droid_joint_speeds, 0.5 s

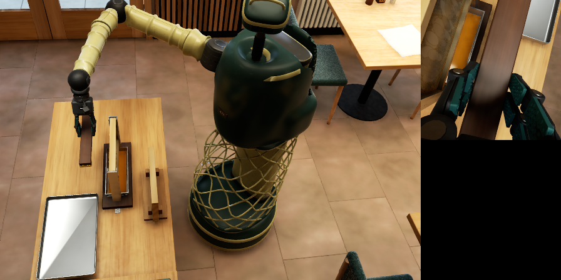R joints 108 65 73 111 103 66 -16, 721 -289 226, 18 33 -93, 87 -50 0, 47. Torso joints 646. Base. Camera 1121 913 1622, -44 -47 -77, -78 62 7

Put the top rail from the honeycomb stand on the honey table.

[-0.24, -0.01, -0.18, -0.08, -0.17, -0.34, -0.11, 0.67, 0.000, 0.000, 0.000, 0.000]
